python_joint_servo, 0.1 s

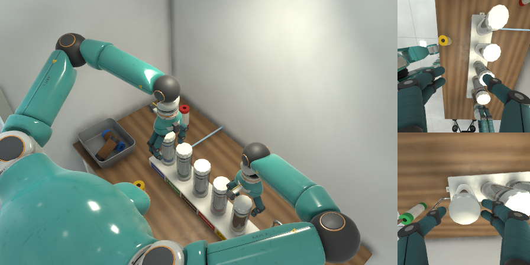R joints 102 71 -96 116 -83 71 166, 411 -218 204, 1 0 -100, 22 98 0, 65, tips 0 -42 145, 12 40 147, -12 40 147. L joints 112 49 -80 111 -72 85 72, 374 48 312, 1 0 -100, 98 -22 1, 70, tips 0 44 145, 12 -43 147, -12 -43 147. Torso joints 480. Base. Camera -143 -412 1128, 56 38 -73, 60 -80 4
right.servo_j([1.779, 1.245, -1.680, 2.029, -1.440, 1.231, 2.894])
right.gripper.move(0.065)
right.move_thumb(0.000, -0.042, 0.145)
right.move_index(0.012, 0.040, 0.147)
right.move_middle(-0.012, 0.040, 0.147)
left.servo_j([1.946, 0.855, -1.390, 1.943, -1.260, 1.482, 1.264])
left.gripper.move(0.070)
left.move_thumb(0.000, 0.044, 0.145)
left.move_index(0.012, -0.043, 0.147)
left.move_middle(-0.012, -0.043, 0.147)
torso.move(0.480)
base.move(0.000, 0.000, 0.000)

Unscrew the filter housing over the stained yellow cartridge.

right.servo_j([1.775, 1.247, -1.676, 2.026, -1.428, 1.229, 2.877])
right.gripper.move(0.042)
right.move_thumb(0.000, -0.030, 0.145)
right.move_index(0.012, 0.029, 0.147)
right.move_middle(-0.012, 0.028, 0.147)
left.move_thumb(0.000, 0.044, 0.146)
